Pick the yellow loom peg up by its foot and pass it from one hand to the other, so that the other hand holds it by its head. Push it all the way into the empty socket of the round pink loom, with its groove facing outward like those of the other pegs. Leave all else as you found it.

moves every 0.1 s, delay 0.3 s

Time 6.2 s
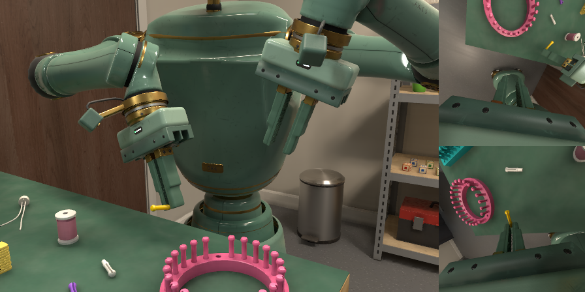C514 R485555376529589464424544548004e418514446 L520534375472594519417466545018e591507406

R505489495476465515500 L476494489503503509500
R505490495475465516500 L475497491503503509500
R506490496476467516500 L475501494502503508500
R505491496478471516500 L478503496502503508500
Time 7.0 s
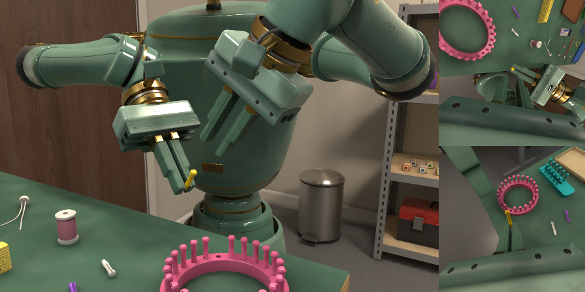C514 R489547371541572444422495437004e412509449 L499533366452582532434442548018e572510400

hold
hold
L500500500
hold
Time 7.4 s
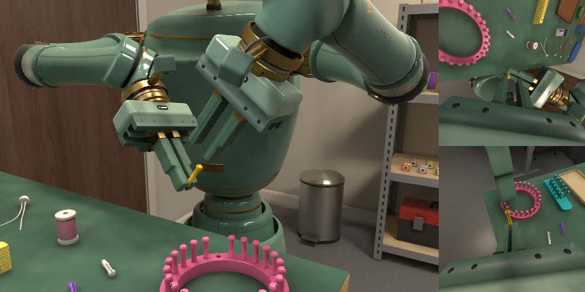C514 R490545371542569442430484430004e411509449 L497533366450580533436440548018e569511400

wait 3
L500499502
L501498502
hold
hold
R500499501 L499500501
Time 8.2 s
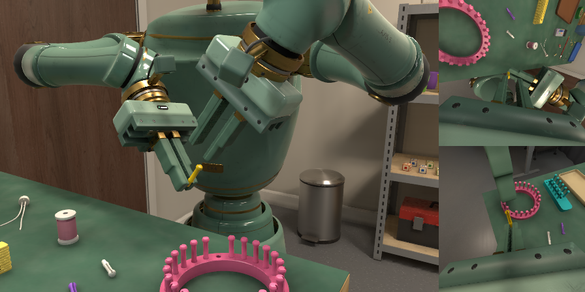C514 R489546371542569442430484430004e411509449 L497533366450580533436440548018e569511400

L499502502
L500505503499500500500
L500509504
L498512505499499500500e503513503
L496512505
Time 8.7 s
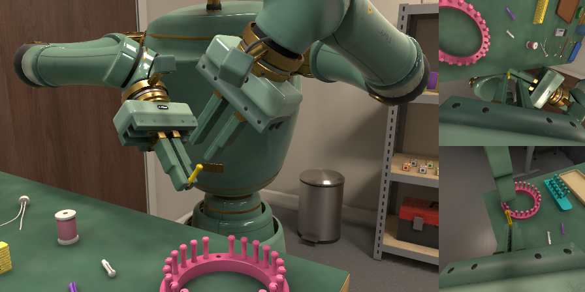C514 R490545371542569442430484430004e411509449 L497534367450580533436440548018e569512400

L496511505
L497508504
L497504502
hold
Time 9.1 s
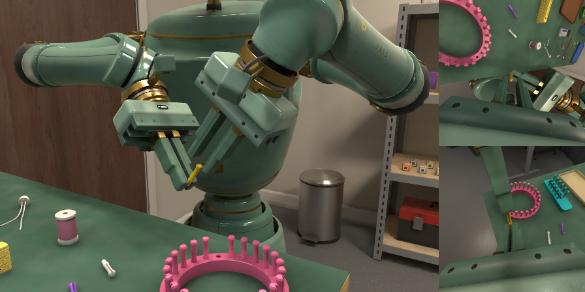C514 R489545371542569442430484430004e411509449 L496539368450581531435441548018e571516401

L500500501
L501500501500500501482
hold
L500499501
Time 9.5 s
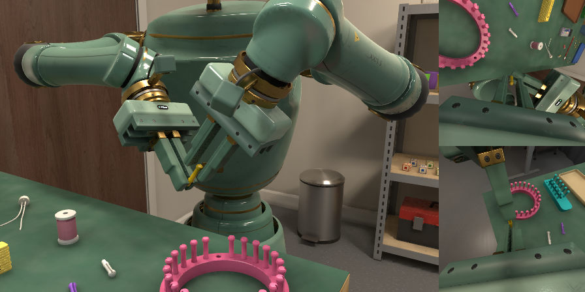C514 R489545371542569442430484430004e411509449 L495541369450581531435441548018e570518401

hold
hold
hold
R501499501500500500519
hold
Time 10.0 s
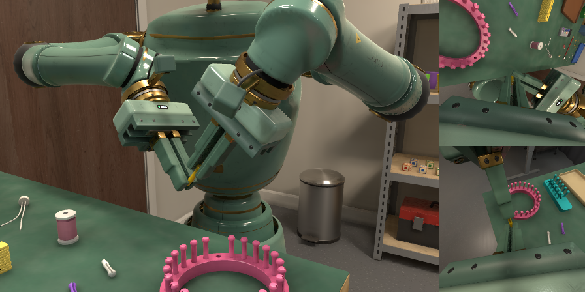C514 R489545371542569442430484430005e411509449 L495541369449580531436441548008e571518401

hold
R500500500
R499498502 L501499500
R497494505 L502497500499500499500
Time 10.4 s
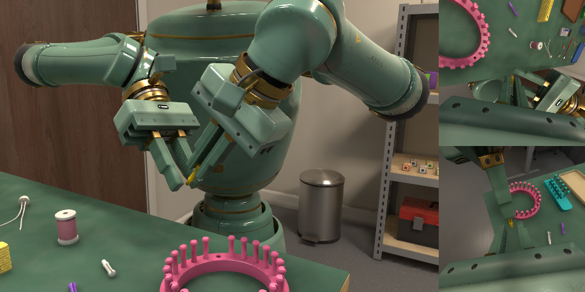C514 R490545371542569442430484430024e411509449 L495541369449580531436440548008e571518401

R492487510 L503496498497502498500
R488481516 L504497496494506497500
R483475520 L505500494490510496500
R480469522 L505504492486514494500
R480470522 L505506491484517492500
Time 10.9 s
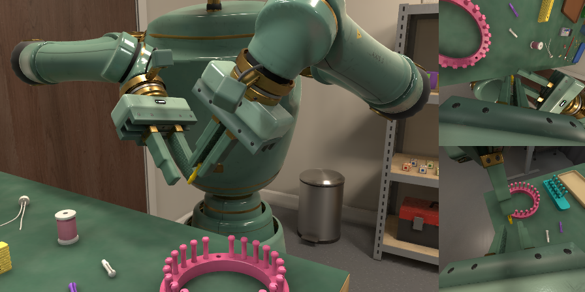C514 R488543373542569442430484430024e408507450 L496540369451582530436442550008e571517401

R483475518 L505507491484518491500
R489483512 L506507491485519490500
R495492506 L506507491486519490500
R498497502 L505507491487520489500
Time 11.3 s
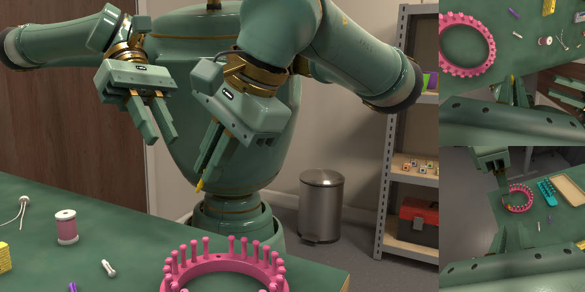C514 R480531382542569441430484431024e398500456 L498542365464590523444459572008e567515400

L505507492488520488500
R500499501 L505506494489518489500
L505506496492515491500
L503504497495511494500
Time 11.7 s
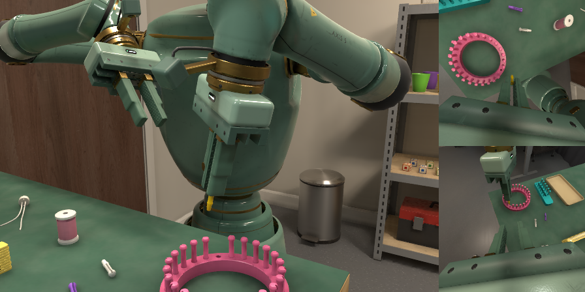C514 R476526385543569442430484430024e395498459 L500546361484598511465484592008e561513400

L501502498497505497500
L501500500499502498500
hold
hold
